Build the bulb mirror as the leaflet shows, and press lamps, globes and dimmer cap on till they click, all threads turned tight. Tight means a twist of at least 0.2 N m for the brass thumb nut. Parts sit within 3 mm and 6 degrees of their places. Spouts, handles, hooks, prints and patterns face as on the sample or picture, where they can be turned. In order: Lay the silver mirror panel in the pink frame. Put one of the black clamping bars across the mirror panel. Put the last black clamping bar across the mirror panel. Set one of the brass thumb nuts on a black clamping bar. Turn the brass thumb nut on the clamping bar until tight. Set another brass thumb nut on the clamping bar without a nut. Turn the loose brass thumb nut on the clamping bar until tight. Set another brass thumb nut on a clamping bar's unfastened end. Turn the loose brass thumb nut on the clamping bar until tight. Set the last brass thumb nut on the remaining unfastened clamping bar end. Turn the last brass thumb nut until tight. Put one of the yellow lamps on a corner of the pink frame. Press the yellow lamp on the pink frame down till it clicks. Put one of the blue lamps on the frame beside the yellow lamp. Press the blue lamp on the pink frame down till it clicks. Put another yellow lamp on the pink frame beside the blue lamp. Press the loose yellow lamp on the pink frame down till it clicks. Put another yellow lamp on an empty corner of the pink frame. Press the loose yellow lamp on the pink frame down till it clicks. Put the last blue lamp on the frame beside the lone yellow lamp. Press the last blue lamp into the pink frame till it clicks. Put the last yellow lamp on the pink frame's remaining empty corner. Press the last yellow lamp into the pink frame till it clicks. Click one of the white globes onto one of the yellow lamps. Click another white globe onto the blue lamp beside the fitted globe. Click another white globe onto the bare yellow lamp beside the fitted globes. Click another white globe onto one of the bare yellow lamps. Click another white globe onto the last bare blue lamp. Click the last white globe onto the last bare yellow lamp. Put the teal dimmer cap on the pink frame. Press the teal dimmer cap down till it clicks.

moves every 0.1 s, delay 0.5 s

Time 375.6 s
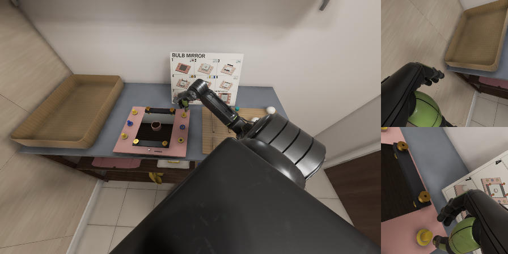C555 R493634378500600499444501583023t514527626i523565625m507565626r490541566l478539559e564611314 L378542261500600500569500428096t515512623i521394624m504394625r487393622l472396602e383530177 E456555

R554495484
R553495485
R554495485
R553497485
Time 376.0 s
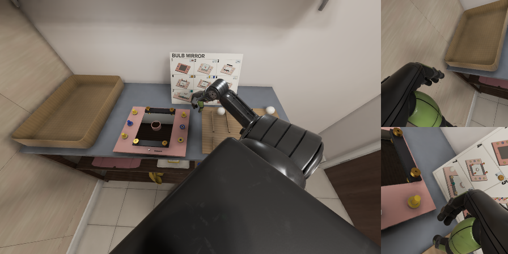C555 R514630373500600500444500583024t515527625i523566625m507566626r490541566l478539559e580607305 L378542261500600500569501428096t515512623i521394624m504394625r487393622l472396602e382530178 E456555

R554499485
R553502485
R553504485
R553505485
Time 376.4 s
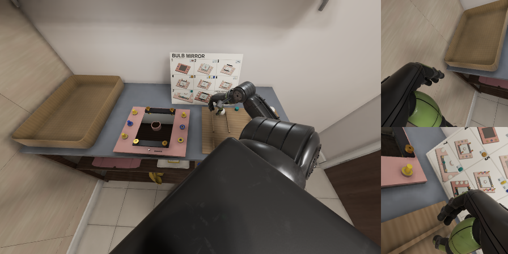C555 R537628366500600500443500582025t515527625i523566625m507566626r490541566l478539559e592604288 L378542261500600500569500428096t515512623i521394624m504394625r487393622l472396602e382531178 E456555

R553505485
R552505485
R552505485500499499500e502495486
R550506485
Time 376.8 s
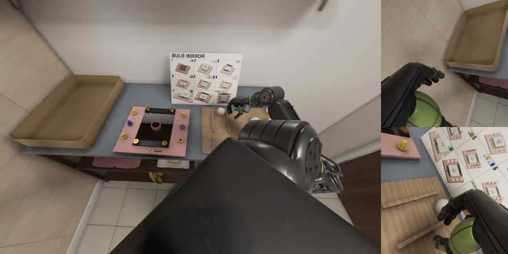C555 R560628360500600500443500582025t515527625i523566625m507566626r490541566l478539559e597600273 L378542261500600500569501428096t515512623i521394624m504394625r487393622l472396602e382531178 E456555

R545508487
R539510489e496505500
R530511491e493510504
R520509494
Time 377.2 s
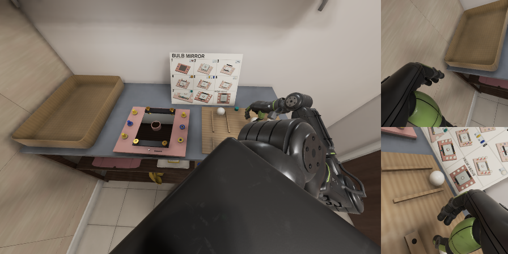C555 R583630354500600500443500582025t515527625i523566625m507566626r490541566l478539559e599596262 L378542261500600500569501428096t515512623i521394624m504394625r487393622l472396602e382531178 E456555

R511505497
R504502499
hold
hold
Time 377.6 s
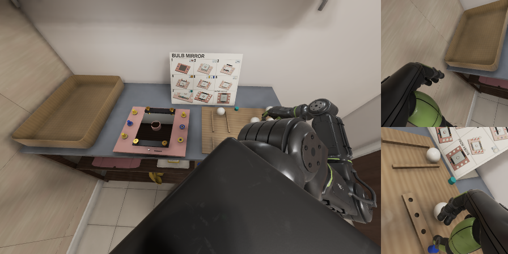C555 R603633348500600500442500582025t515527625i523566625m507566626r490541566l478539559e598596260 L378542261499600500569501428096t515512623i521394624m504394625r487393622l472396602e382530179 E456555

R499499500
hold
hold
hold
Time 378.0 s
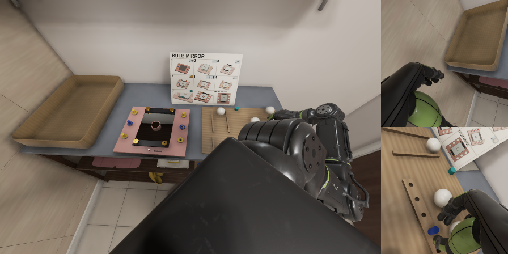C555 R609636346500600500442500582025t515527625i523566625m507566626r490541566l478539559e597597260 L378542261499600500569501428096t515512623i521394624m504394625r487393622l472396602e382531178 E456555

R498499500
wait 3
R500504500
R500508501t500506500i500495500m500494500
R499512501
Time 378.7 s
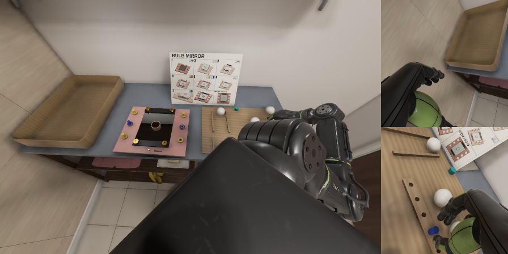C555 R609636346500600500442500582025t515527625i523566625m507566626r490541566l478539559e598597260 L378542261499600500569501428096t515512623i521394624m504394625r487393622l472396602e382531178 E456555

R499514501t500506500i500495500m500494500
R500511500t500505500i500495500m500494500
R500506500t500505500i500495500m500494500
Rt500505500i500495500m500494500
Rt500504499i500498500m499498499
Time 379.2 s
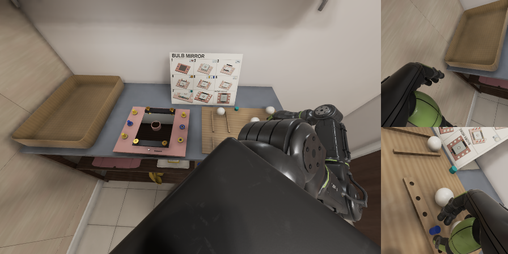C555 R609638346500600500442500582023t515528625i523566625m507565626r490541566l478539559e597598261 L378542261499600500569501428096t515512623i521394624m504394625r487393622l472396602e382531178 E456555

Rt501511496i499496498m499496497r500500498l501500498
Rt502517494i499493497m499493496r500500497
R499499500500500501500t502518493i498492497m500492496l501500497
R499495500t501511496i499494498m500495497r500500497
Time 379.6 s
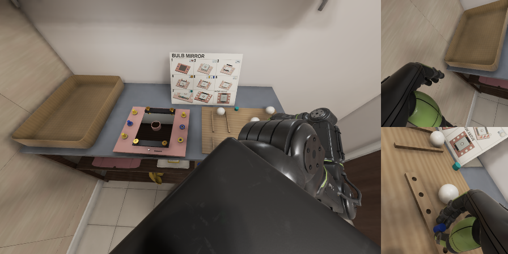C555 R609643347500600500442500582010t515534625i524559626m507558626r490541566l478539559e596599261 L378542261499600500569501428096t515512623i521394624m504394625r487393622l472396602e382531178 E456555

R499490500r500500497l501500497
R496489500
R492489500r500500497l500500498
R482485501l500500498
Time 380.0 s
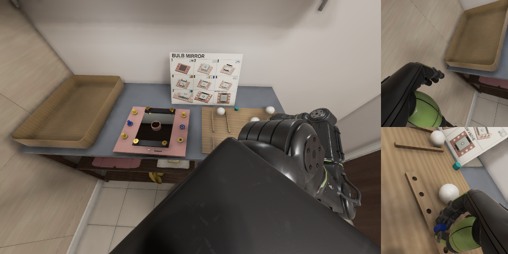C555 R609643347500600500442500582007t515536624i524559626m506557625r490541564l479539558e596599261 L378542261499600500569501428096t515512623i521394624m504394625r487393622l472396602e382531178 E456555

R472480502
R462480503r500501497l500501498
R455484504
R451488505
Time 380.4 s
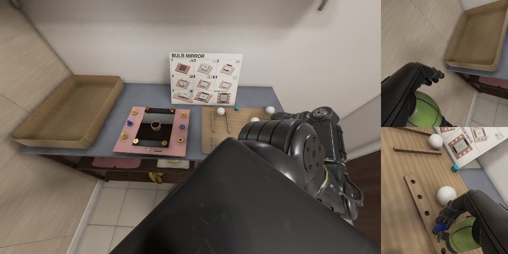C555 R609640347499600500442500582007t515536624i524558626m506557625r490540561l479539555e596599261 L378542261499600500569501428096t515512623i521394624m504394625r487393622l472396602e382531178 E456555

R448491505
R448493504m500495498r499501499l500501499
R447494504
R447494504
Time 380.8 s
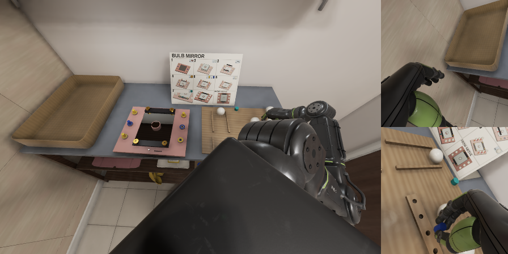C555 R597633347500600500442500582007t515536624i524558626m506557625r490540558l479539553e596599259 L378542261499600500569501428096t515512623i521394624m504394625r487393622l472396602e382531178 E456555

R447494504
R447496504500499500500
R447498504e488514523
R447501504
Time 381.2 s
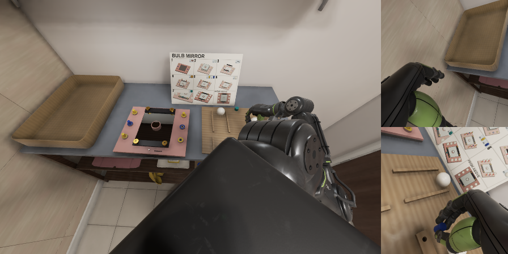C555 R575629349500600500442500582007t515536624i524558626m506557625r490541557l479540552e594602259 L378542261499600500569501428096t515512623i521394624m504394625r487393622l472396602e382531178 E456555

R447503504
R448503504t501512496i498493497r500501500l500501500
R447503503i498492497m499494498
R447503503t501513496
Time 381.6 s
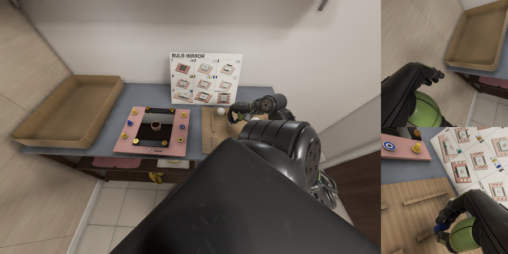C555 R552627351500600500442501581007t515536624i524558626m507557625r490542556l478541551e591606267 L378542261499600500569501428096t515512623i521394624m504394625r487393622l472396602e382531178 E456555

R447504503t502515495i498491497m499493497
R449505503t502516495
R451504502
R458505501t501513495i498492497m500494497
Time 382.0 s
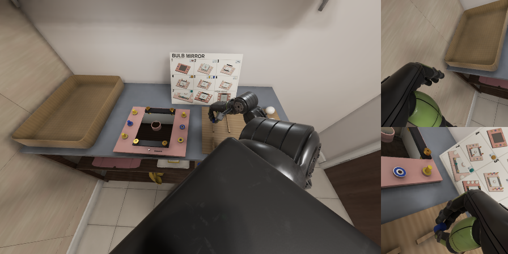C555 R529629352500600500442501581007t515536624i524558625m507557625r490542556l478541551e584612279 L378542261499600500569501428096t515512623i521394624m504394625r487393622l472396602e382531178 E456555

R468506501t501511496m500495498
R481505500500499501500t501510496i499493497
R492503499m500496498
R498501500
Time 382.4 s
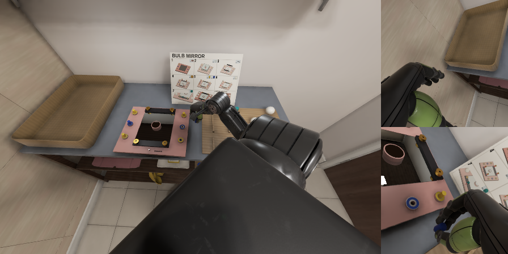C555 R506631354500600500442500582006t515536624i524558625m506556625r490543556l478542551e571618292 L378542261500600500569501428096t515512623i521394624m504394625r487393622l472396602e382531178 E456555

hold
hold
hold
hold
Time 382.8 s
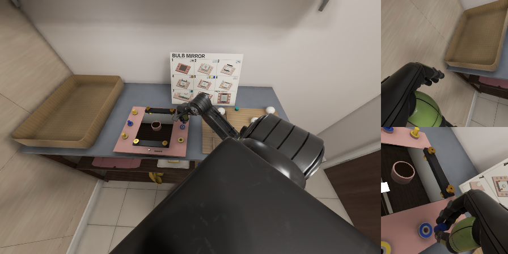C555 R492634355500600500442500581007t515536624i523558625m506556625r490543556l478542551e561621297 L378542261500600500569500428096t515512623i521394624m504394625r487393622l472396602e383531178 E456555

hold
R503499499
hold
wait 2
R500502498501500500500
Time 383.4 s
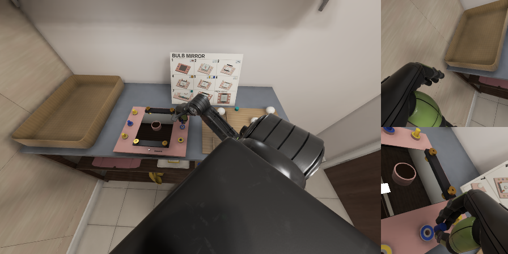C555 R491634355500600500442500581007t515536624i524558625m506556625r490543556l478542551e560621297 L378542261500600500569500428096t515512623i521394624m504394625r487393622l472396602e383531178 E456555

R499505496502500500500
R499509495503500500500
R499512496503500500500
R500511497
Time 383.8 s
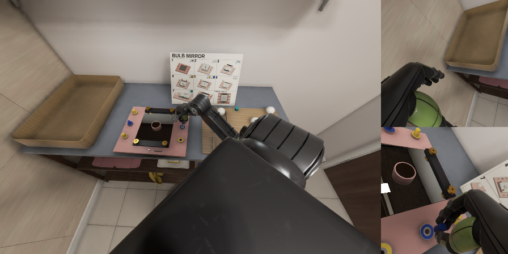C555 R491634355500600500442500581007t515536624i524558625m506556625r490543556l478542551e561621297 L378542261500600500569500428096t515512623i521394624m504394625r487393622l472396602e383531178 E456555

R500508498
R500505499
R501503500
hold
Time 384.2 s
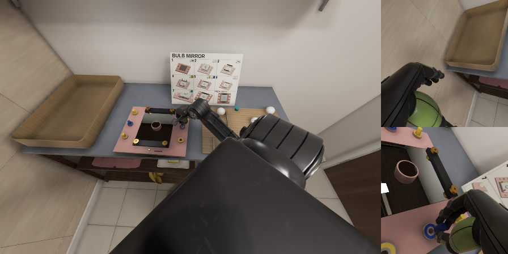C555 R491637354500600503442498581007t515536624i524558625m506556625r490543556l478542551e561621294 L378542261500600500569500428096t515512623i521394624m504394625r487393622l472396602e383531178 E456555

R501500500
hold
hold
Rt501508498i499495499m500497499
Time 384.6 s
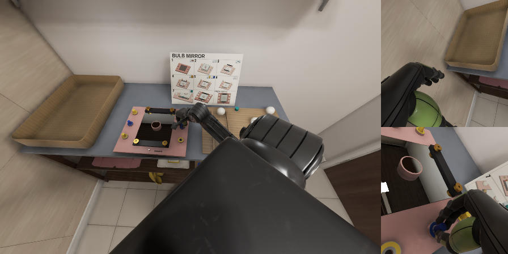C555 R490641353500600504442497581007t515536624i524558625m506557625r490543556l478542551e562622292 L378542261500600500569500428096t515512623i521394624m504394625r487393622l472396602e383531178 E456555

Rt500503500i500498500m500499500
Rt500499500i500501500m500501500
Rt500497500i500503500m500503500
Rt500495500i500505500m500505500
Rt500496500
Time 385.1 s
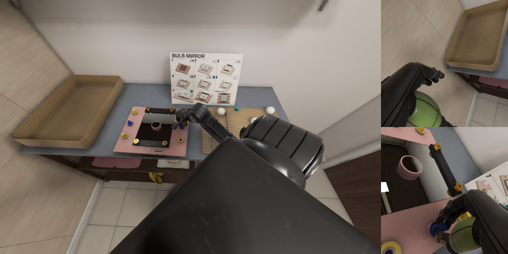C555 R490641354500600504442497581007t515536624i524558625m506556625r490543556l478542551e562622292 L378542261500600500569500428096t515512623i521394624m504394625r487393622l472396602e383531178 E456555

R501499499m500505500r500499502l500499501
Rr500499504l501498505
Rt500499500i500501500l500499503
Rm500501500r500499506l501498505
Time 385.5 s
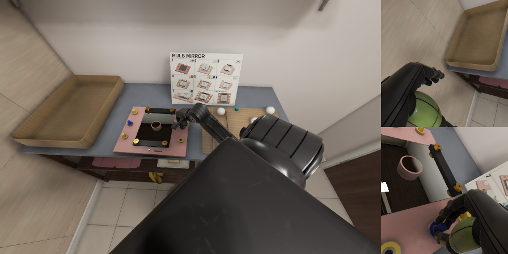C555 R490641354500600504442497581010t515534624i524560625m506558625r490543556l478542551e562622292 L378542261500600500569500428096t515512623i521394624m504394625r487393622l472396602e383531178 E456555

R501498500r500499505l501499504
R501495500r500499505
R501490500r500500502
R500487502r500500502l500500502
